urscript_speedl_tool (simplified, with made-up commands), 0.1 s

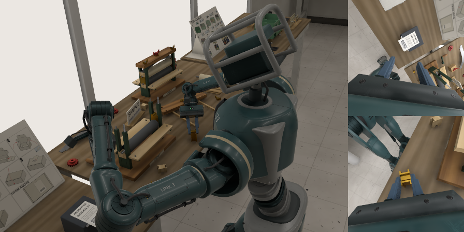R 40 944 1431, 3 71 -71, -100 0 -5, 25. L -265 679 861, -21 97 13, -32 -19 93, 58. Base. Camera 986, -3 51 86, 100 5 0

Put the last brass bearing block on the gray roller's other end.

right: speedl(in_tool([0.049, 0.000, -0.050, 0.00, 0.00, 0.00]), a=5)
right: rq_move(255)
left: speedl(in_tool([0.000, 0.000, 0.000, 0.00, 0.00, 0.00]), a=5)
left: rq_move(121)
set_base([0.000, 0.000, 0.00])
